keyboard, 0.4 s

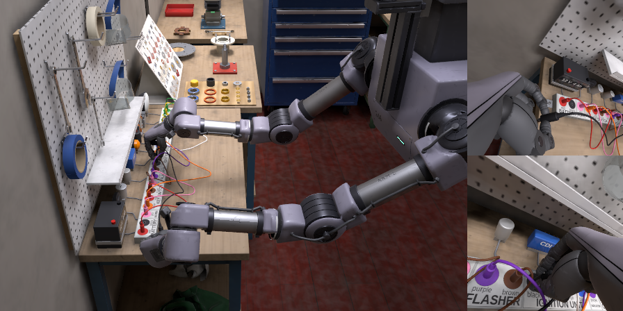R -266 942 1387, -5 100 -1, -93 -5 36, 6, tips 15 34 125, 21 55 126, 5 54 126, -11 40 66, -27 37 60. L -182 881 931, 12 42 90, 85 -51 12, 1, tips 15 -34 108, 22 -56 109, 5 -45 63, -12 -43 56, -28 -40 51. Base. Camera 1000, 0 56 83, 100 0 0

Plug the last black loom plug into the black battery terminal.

R> d2 f4 x6 thumb 2 20 -7 index 0 -11 -4 middle 0 -9 -5 ring 0 0 -3 little 0 0 -3 L> x1
